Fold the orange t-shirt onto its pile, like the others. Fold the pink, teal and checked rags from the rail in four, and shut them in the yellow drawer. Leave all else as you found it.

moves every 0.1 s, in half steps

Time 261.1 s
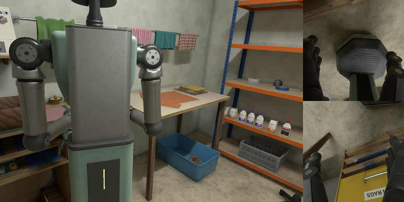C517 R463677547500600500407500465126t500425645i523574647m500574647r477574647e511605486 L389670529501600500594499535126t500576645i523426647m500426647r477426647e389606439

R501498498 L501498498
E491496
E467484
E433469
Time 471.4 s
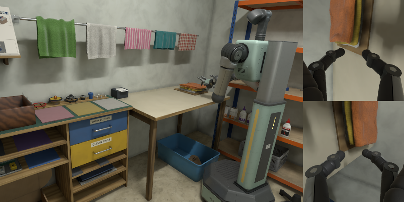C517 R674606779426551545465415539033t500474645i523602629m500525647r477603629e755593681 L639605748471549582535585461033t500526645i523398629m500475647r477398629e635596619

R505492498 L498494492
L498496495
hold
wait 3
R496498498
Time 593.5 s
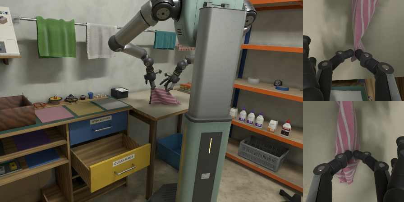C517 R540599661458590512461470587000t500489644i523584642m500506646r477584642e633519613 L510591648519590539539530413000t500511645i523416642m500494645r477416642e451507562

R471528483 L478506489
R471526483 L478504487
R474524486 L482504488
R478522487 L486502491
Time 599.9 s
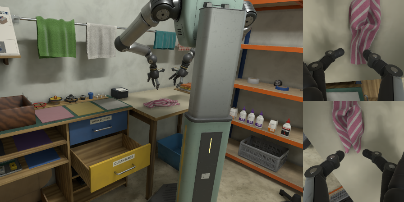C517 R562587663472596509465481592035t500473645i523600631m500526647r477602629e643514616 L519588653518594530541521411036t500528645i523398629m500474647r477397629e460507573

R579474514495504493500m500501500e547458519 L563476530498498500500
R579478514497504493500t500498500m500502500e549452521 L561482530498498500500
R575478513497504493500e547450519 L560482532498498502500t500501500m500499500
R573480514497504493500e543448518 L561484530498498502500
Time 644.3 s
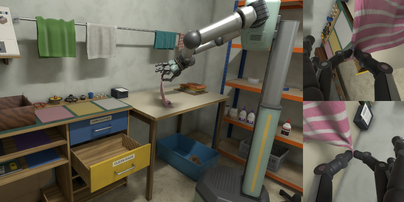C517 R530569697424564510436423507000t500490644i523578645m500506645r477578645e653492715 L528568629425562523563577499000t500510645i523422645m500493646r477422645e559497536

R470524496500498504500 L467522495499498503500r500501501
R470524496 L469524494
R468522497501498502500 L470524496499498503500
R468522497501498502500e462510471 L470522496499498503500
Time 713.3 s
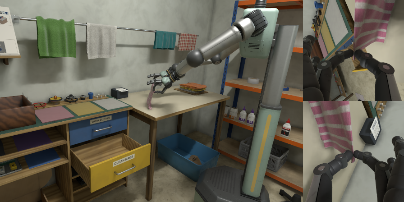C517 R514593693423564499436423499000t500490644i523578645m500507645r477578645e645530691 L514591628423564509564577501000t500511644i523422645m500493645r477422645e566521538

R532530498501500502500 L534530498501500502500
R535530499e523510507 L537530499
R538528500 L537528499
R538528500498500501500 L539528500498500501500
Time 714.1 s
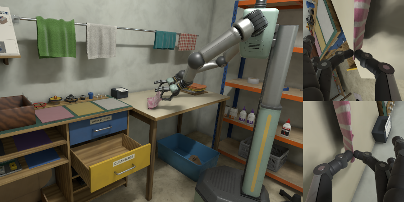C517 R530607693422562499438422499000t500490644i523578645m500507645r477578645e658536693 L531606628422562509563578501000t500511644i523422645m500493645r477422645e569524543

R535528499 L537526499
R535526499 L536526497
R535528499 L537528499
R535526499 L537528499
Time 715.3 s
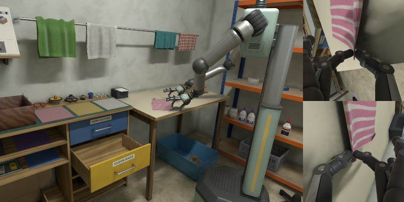C517 R552624693422562499438422499000t500490644i523578645m500507645r477578645e675541693 L553622628422562508562578501000t500511644i523422645m500493645r477422645e578533553

R519508498 L521510497500498500500
R512504497 L510504498
L504500498
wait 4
R500498500 L500498496
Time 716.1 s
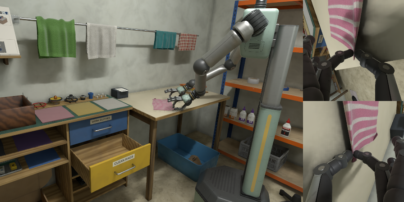C517 R554625693422562499438422499000t500490644i523578645m500507645r477578645e677541693 L555624628422562507562578501000t500511644i523422645m500493645r477422645e580534554

hold
hold
hold
R501496497 L501496497
R501494497t500506497i500506497m500491496r500506497 L501494497t500494498i500494497m500508497r500493497
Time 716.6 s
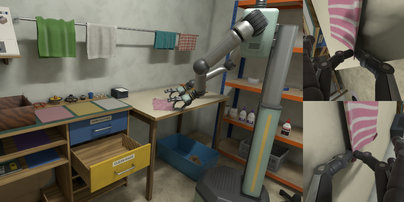C517 R554625693422562499438422499000t500490644i523578645m500507645r477578645e676541693 L555623628422562507562578501000t500511644i523422645m500493645r477422645e580534554

R502494499t500499500i500514492m500501500r500516491 L501494497t500501500i500483491m500499500r500484491
R502494499t500497500i500523485m500505501r500518489 Lt500503501i500480488m500495501r500481489
R502494499t500493501m500509502r500517489 L501496497t500507501i500484490m500490502
Rt500497501i500512491m500506502r500511492 L502494499t500504501i500489492m500494501r500489491
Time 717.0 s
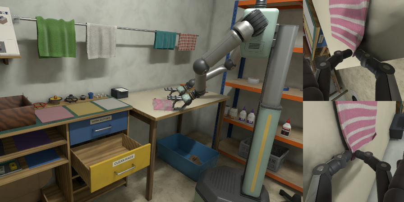C517 R554624693422562499438422499003t500488644i523595635m500509646r477593636e677541693 L555623628422562507562578501004t500512644i523405636m500490646r477406636e579533553

R504494498t500495501m500506501r500507494 L502494499t500505501m500494501r500493494
Rt500494500m500506500 L501494497t500505500m500495500
R501496497r500501499 L501496497
hold
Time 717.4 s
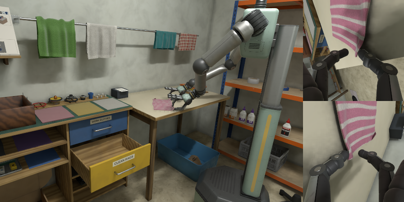C517 R555624693422562499438422499017t500482645i523603629m500517647r477600631e677541693 L556622628422562507562578501018t500518645i523398629m500483647r477398630e579533553

hold
Rr500503497
R504496498t500498500m500501500 L504498498t500502500m500498500
R510496498 L510496498
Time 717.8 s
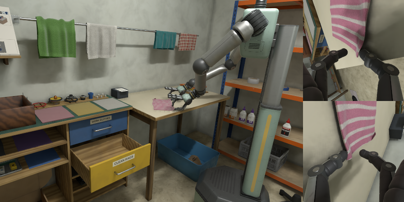C517 R555624693422562499438422499023t500479645i523603629m500519647r477601631e677541693 L556622628422562507562578501023t500521645i523398629m500480647r477398629e579533553

R519494498m500501500r500503497 L519494498t500502500
R530492499t500498500m500503500e524492513 L530492499t500503500m500498500
R537490499t500499500m500502500e530490517 L537492499t500502500
R532488498t500497500m500503500e526490512 L532488498t500503500m500497500
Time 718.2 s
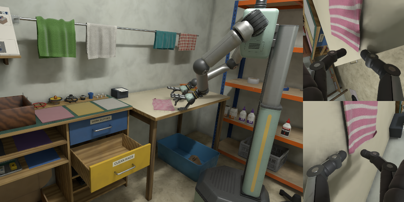C517 R560622693422562499438422499026t500477645i523603629m500521647r477600631e683539696 L561621628422562507562578501027t500523645i523398629m500479647r477398629e580533554

R523486498t500499500m500501500 L523484498t500502500m500499500
R513478499t500497500m500502500 L513480499t500502500m500498500
R508474498t500499500 L506476499
R505468497t500498500m500502500 L504468498t500502500m500498500
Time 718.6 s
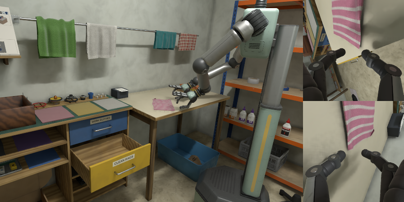C517 R564618693422562499438422500031t500475645i523603629m500523647r477600631e687537698 L565617628422562507562578501031t500525645i523398629m500477647r477398629e579532554

R505462497 L505462497
R504460498t500498500m500502500 L504462498t500502500m500498500
R502460499m500501500 L502462499
R502466499t500498500m500501500 L501466497
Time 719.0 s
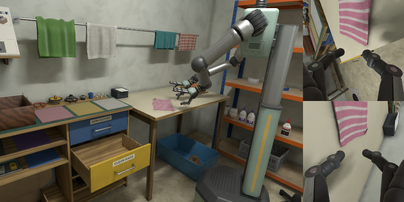C517 R564610693422562499438422500034t500473645i523603629m500525647r477600631e690534701 L565608628422562507562578501035t500527645i523398629m500474647r477398629e576530552

R501474497 L501474497
R501482497 L501484497
hold
hold
hold
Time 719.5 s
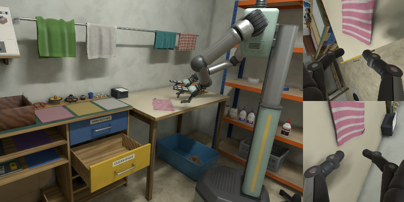C517 R564607693422562499438422500036t500472645i523603629m500526647r477600631e691533703 L565605628422562507562578501036t500527645i523398629m500474647r477398629e575529551

R497496484497502495500m500501500 L490498493498506492500t500501500m500499500
R492496468492506488500t500499500 L479498488500512485500
R490494454488510483500t500498500m500502500 L467498482501516478500t500502500m500498500
R488494446486512478500t500499500m500501500 L463496482499520474500m500499500
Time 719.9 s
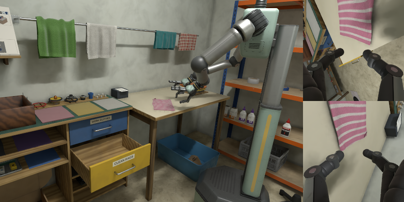C517 R563607689425567498433426505037t500472645i523603629m500526647r477600631e688534701 L563605627428568511568573497037t500528645i523398629m500473647r477398629e574530540

R489492441485512476500t500497500m500503500 L460494481500520471500t500503500m500497500e525526407
R488492444485512476500t500499500m500501500 L461494483501522473500t500501500m500499500e539532418
R488494446485512476500t500497500m500503500 L459492483501522473500t500503500m500497500e554540436
R488494446483512477500t500499500m500501500 L457494482501522473500t500501500m500499500
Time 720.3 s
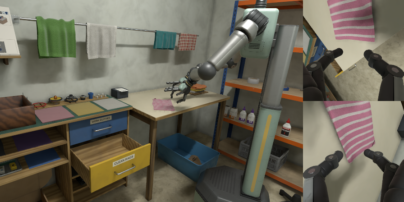C517 R561606677438578496423439520041t500470645i523603629m500528647r477601631e679538697 L554605624446581521580557484041t500530645i523398629m500471647r477398629e582537523

R489496448483512477500t500497500m500503500 L456494481501520473500t500503500m500497500
R488496446485512476500t500499500m500501500 L456494481500520471500t500501500m500499500
R486494445485512476500t500496500m500504500e429506465 L457494482500520471500t500504500m500497500
R488494444482512475500t500499500m500501500 L457496482498520472500t500501500m500499500
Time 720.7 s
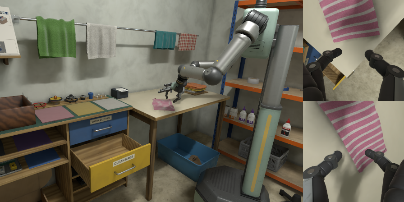C517 R558606665451587491416457533045t500468645i523603629m500530647r477601631e666541690 L545604620468590528587540471045t500532645i523398629m500469647r477398629e589542523

R488494446483512477500t500496500m500504500 L459496482498520472500t500504500m500496500
R490496445485510476500t500499500m500501500 L461494483500520471500t500501500m500499500
R489494448486510478500t500496500m500503500 L462492484499520474500t500504500m500497500
R490494454486510480500t500499500m500501500 L467494486498518477500t500502500m500499500
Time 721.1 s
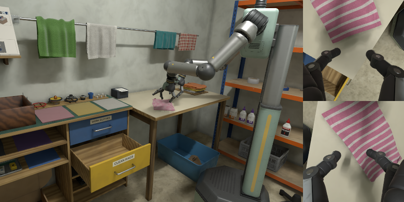C517 R555605652467593483414478546050t500465645i523603629m500533647r477601631e652541681 L535604616494595530587520456050t500535645i523398629m500467647r477398629e580536531

R494496463488508483500t500497500m500503500 L473496490500514480500t500503500m500497500
R497496475492504488500 L481496493500510487500
R500498487 L494496496499504494500
R502498495 L501496497
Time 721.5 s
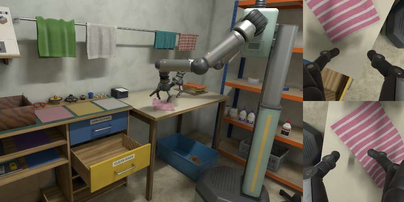C517 R554605646475595478414489551055t500463645i523603629m500536647r477601631e645539676 L531603615507595530585510449055t500537645i523398629m500464647r477398629e574531537

R504498498500502500500
L502498499500500500500
hold
hold
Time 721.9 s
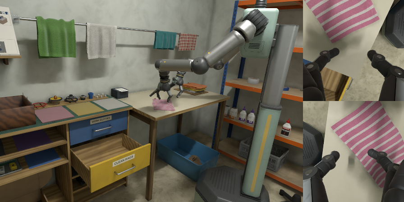C517 R554605646475595479415489551055t500463645i523603629m500536647r477601631e645539676 L531603615507595530585510449055t500537645i523398629m500464647r477398629e574530537

hold
hold
R504498500
R505498502 L504498500
hold
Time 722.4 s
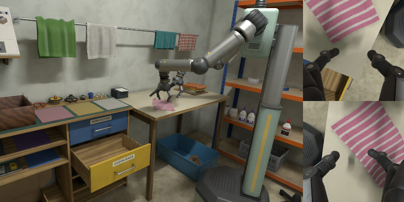C517 R554605646475595479415489551055t500463645i523603629m500536647r477601631e645539676 L531603615507595530585510449055t500537645i523398629m500464647r477398629e574530537

hold
hold
B500502498
B501508492
L502496499 B503516482
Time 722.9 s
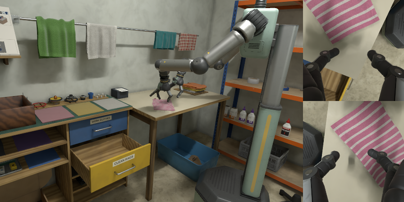C517 R554605647475594479415489552055t500463645i523603629m500536647r477601631e645539675 L531603615507595530585510448055t500537645i523398629m500464647r477398629e573531537

B505525473
B506533464
B508541456
B510547448
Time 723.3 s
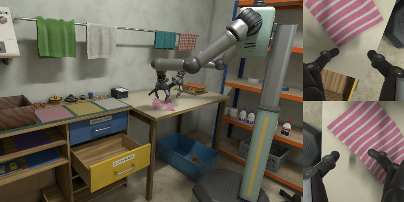C517 R553605648473594481421489561055t500463645i523603629m500536647r477601631e647539667 L527603619511595529579510439055t500537645i523398629m500464647r477398629e561530537

B511552442
B512557437
B514562431
B515565427
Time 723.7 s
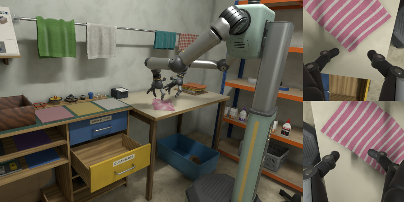C517 R553604651470594487434489575055t500463645i523603629m500536647r477601631e648539652 L522603628516595526566510426055t500537645i523398629m500464647r477398629e538530541

B515566426
B515568425
B516568424
B516566426
